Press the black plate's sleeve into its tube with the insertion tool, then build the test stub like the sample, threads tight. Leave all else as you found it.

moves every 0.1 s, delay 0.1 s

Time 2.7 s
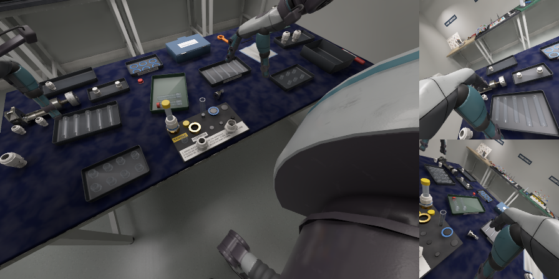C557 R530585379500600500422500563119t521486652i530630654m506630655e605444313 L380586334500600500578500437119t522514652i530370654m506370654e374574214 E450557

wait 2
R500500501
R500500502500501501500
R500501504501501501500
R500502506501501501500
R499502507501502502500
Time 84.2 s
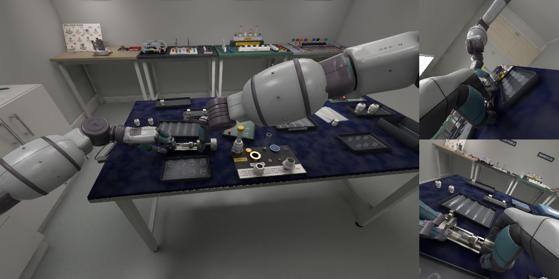C540 R489621384479598499495500600027t521522653i523585655m508554592e600516321 L455619374554579529417556501016t521468654i523417655m508446593e355594263 E499540

Rt502534491i505468489m500500496 Lt500495500i501507500
Rm500500496 Lt500495500i501507500
Rm500500496 Lt500496499i501506498
Rm500500496 Lt501488496i502514495m500500497
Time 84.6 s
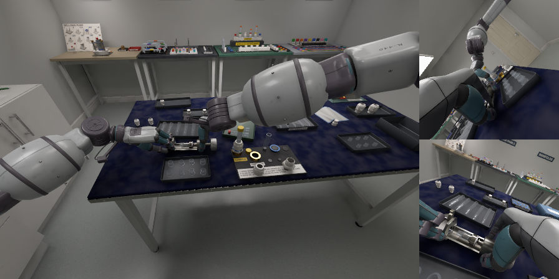C540 R489621384479598499495500600025t521524653i523584654m509555587e600516321 L455619374554579529417556501006t522462654i524424656m508446593e355594263 E499540

Lt502481493i504522491m500501496
Rm500500496 Lt501479492i504524490
L500500500500501501500t501478493i504525491m500500496
L502500500500501509500t502478493m500500496
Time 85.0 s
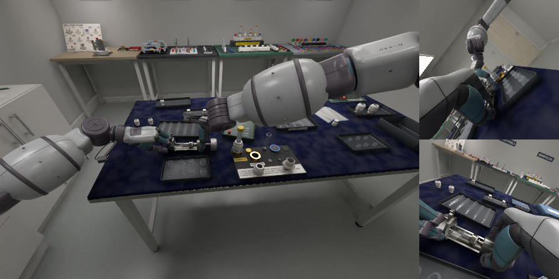C540 R489621384479598499495500600025t522524653i523584654m509555582e600516321 L455619374554579529417556501003t522460653i524426655m508446590e355594263 E499540

Rm500501498 L503499499499501519500m500500496e495471516
L505499499499500524500i504524490m500500496
L505500500499500525500
L504500500499500526500m500500496
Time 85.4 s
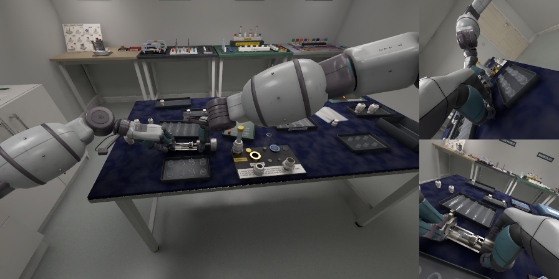C540 R489621384479598499495500600026t522524653i523584654m509556579e599516321 L456619374534590528407536501001t522458653i524427655m509446585e354584269 E499540

L504501500499500525500e509474526
L501501500499500516500t502480493m500499497e506483517
L499501500
hold
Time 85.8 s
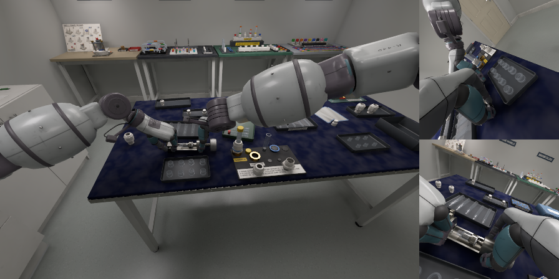C540 R489621384479598499495500600026t522524653i523584654m509556578e599516321 L456619374505596527400505500002t522458653i524426655m509446581e356575279 E499540

Lm500499499
Lt501485495i503519493
Lt500495498i501506498
Lt500501500i500499500m500501501
hold
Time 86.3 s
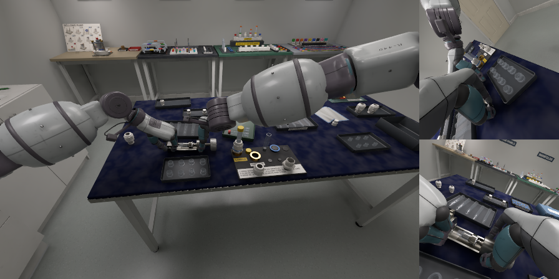C540 R489621384479598499495500600026t522524653i523584654m509556578e599516321 L456618374504596526400504500003t522458653i524426655m509444579e356574279 E499540

Lt500501500
Lt500502500i500501499
Lt500503500i500499499
Lt500506500i499495499m500500503
Lt500504501i499495500m500503505
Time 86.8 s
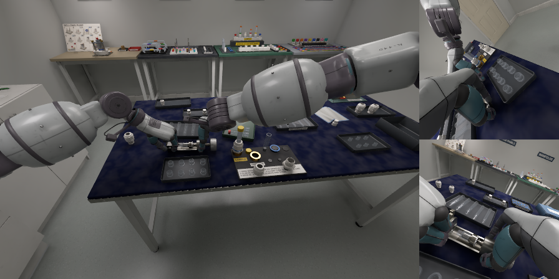C540 R489621384479598499495500600026t522524653i523584654m509556578e599516321 L456619374504596526400504500006t521461652i523422655m509445580e357574279 E499540

Lm500500508
L500500500501500498500i500499500
L499500500501500489500i500501500m500500504
L497500499500501479500m500500503
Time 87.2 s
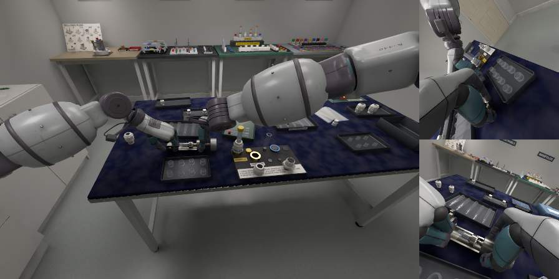C540 R489621384479598499495500600026t522524653i523584654m509556578e599516321 L456619374505596527400505500013t521465653i523417655m509446588e356575278 E499540

L495501500500500474500t500501500m500500503
L495502500501500474500
L496503500501500475500m500499502e500530477
L496503500501500476500m500499502e503530480
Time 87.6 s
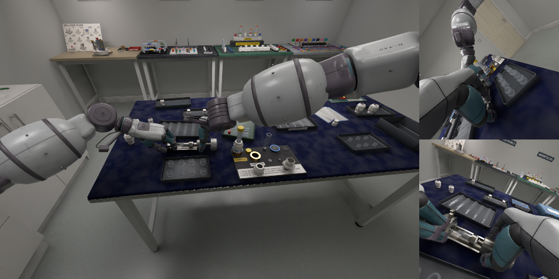C540 R490621384479598499495500600026t522524653i523584655m509556578e600516321 L456619374537589527407538501013t521465653i523418655m509446591e354585268 E499540

L497502501501500485500
L499502500501500494500
hold
hold
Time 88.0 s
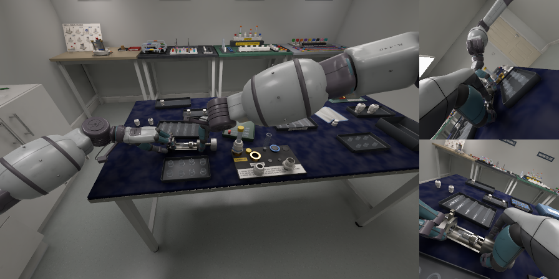C540 R490621384479598499495500600026t522524653i523584655m509556578e600516321 L455619374556578529418557502013t521466653i523418655m509445593e355594263 E499540

Lt500497500i500502500
L500500500t500494500i500505500
Li500505500
Lt500499500i501506500
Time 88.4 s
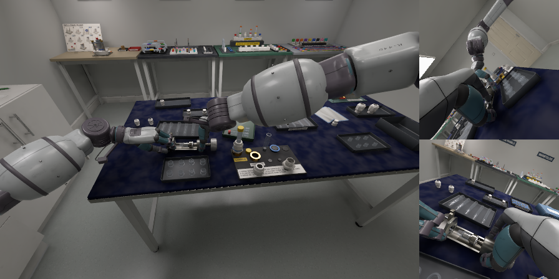C540 R489621384479598499495500600026t522524653i523584655m509556578e600516321 L455619374556578529418558502011t521464653i523419655m509445593e355594263 E499540

Li501506500
Li501506500
Lt500494499i500504499
Lt501488497i501508497m500500496
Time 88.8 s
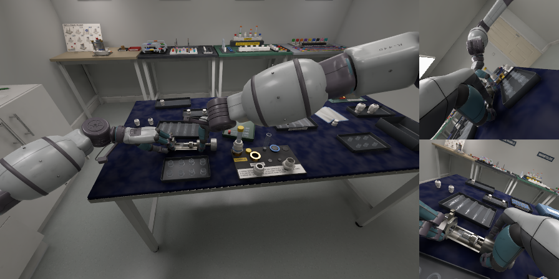C540 R489621384479598499495500600026t522524653i523584655m509556578e600516321 L455619374556578529418558502007t521463654i524426656m509445593e355594263 E499540

L500500500500500502500t501484495i502512495
L502499500499500511500m500500496
L504498500499500520500t501484495i503515495m500500496
L505498500499500525500t501483495i503518494m500500496
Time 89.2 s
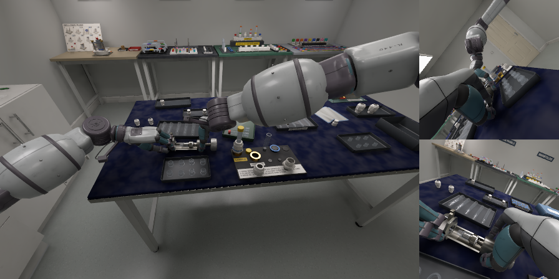C540 R490621384479598499495500600026t522524653i523584655m509556578e600516321 L455619374553580529417555502003t522459653i524426655m509445589e354591265 E499540

L505498500499500526500t501480494i503520493m500500496
L505499500499500526500t502478493i504522492m500500496e505468526
L504499500500500524500i504522491m500500496
L502499500500500515500m500500496
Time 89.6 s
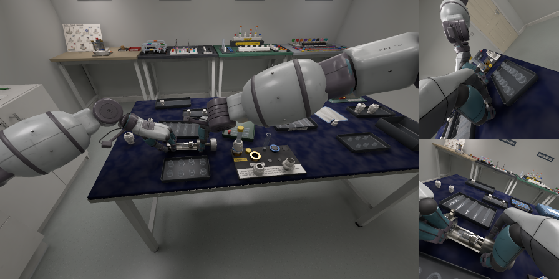C540 R489621384479598499495500600026t522524653i523584655m509556578e599516321 L456619374517595527402517500003t522459653i524426655m509445584e355577275 E499540

Li503523491m500500496
hold
L499500500500500500500
hold
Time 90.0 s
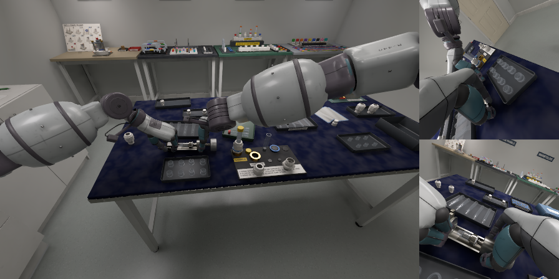C540 R489621384479598499495500600026t522524653i523584655m509556578e599516321 L457619374504596527400504500003t522459653i524426655m509445579e356574279 E499540

hold
L499500500t502484495i503517494m500499500
Lt501494498i501506498
Rt500533492 Lt500501500i500499500m500501500
Lm500501500
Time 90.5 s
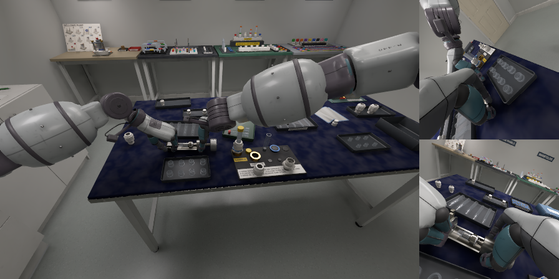C540 R489621384479598499495500600026t522524653i523584655m509556578e599516321 L456619374504596527400504500004t522459653i524425655m509444579e356574279 E499540

Lt500501500
Lt500501500i500500499
Lt500503500i500498500
Lt500507500i499494500m500500502
Lt500506500i499492500m500501505
Li499495500m500500510
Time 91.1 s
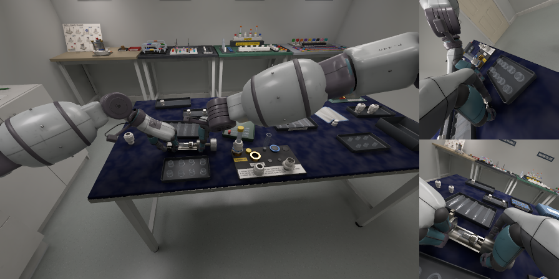C540 R489621384479598499495500600026t522524653i523584655m509556578e599516321 L456619374504596527400504500010t521463653i523421655m509445579e356574279 E499540

Lm500500510
Li500501500
L500500498i500501500
L500500490501500498500m500500503
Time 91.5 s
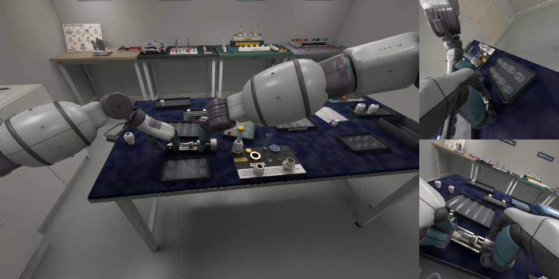C540 R489621384479598499495500600026t522524653i523584655m509556578e600516321 L456619374504596527400504500016t521467653i523416655m509446590e356574279 E499540

L498501482503500497500
L491507483510497499500
L485512490517495500500
L486511496517496500500
